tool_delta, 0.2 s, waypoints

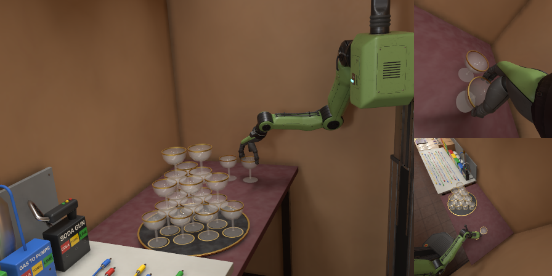R 147 669 1924, 4 100 3, -63 0 78, 76, tips 16 2 125, 24 93 126, 6 93 125, -10 40 61. Base. Camera 774, -2 28 96, 100 8 0

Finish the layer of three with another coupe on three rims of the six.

R500500482500500505485t500517500i500494501m500489499r500500498 B500500500
